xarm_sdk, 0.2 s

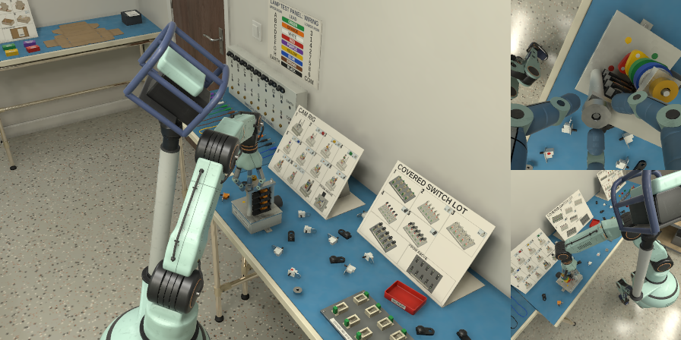R 200 511 187, -1 0 -100, 92 39 0, 36, tips 0 -26 147, 22 13 146, -23 13 147. Base. Camera 88 -1042 1284, 7 83 -55, 100 -9 -1
arm.set_servo_cartesian([200.3, 510.5, 186.5, -179.7, -0.2, 113.1])
arm.set_gripper_position(214)
arm.move_thumb(0.0, -25.8, 147.0)
arm.move_index(22.4, 12.9, 146.4)
arm.move_middle(-22.5, 13.0, 146.6)
base.move(0.0, 0.0, 0.0)

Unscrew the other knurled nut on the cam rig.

arm.set_servo_cartesian([200.4, 510.7, 186.5, -179.7, -0.2, 85.6])
arm.set_gripper_position(210)
arm.move_index(22.2, 12.9, 146.3)
arm.move_middle(-22.6, 13.6, 146.4)
base.move(-0.1, 0.0, 0.0)
